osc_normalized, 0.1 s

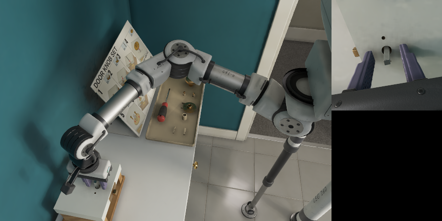R 782 223 142, 1 1 -100, 100 0 1, 40. Base. Camera 492 546 926, 13 -63 -76, -98 -19 -1

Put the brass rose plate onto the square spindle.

[-0.023, -0.041, 0.061, 0.000, 0.000, 0.000, 0.28, 0.000, 0.000, 0.000]
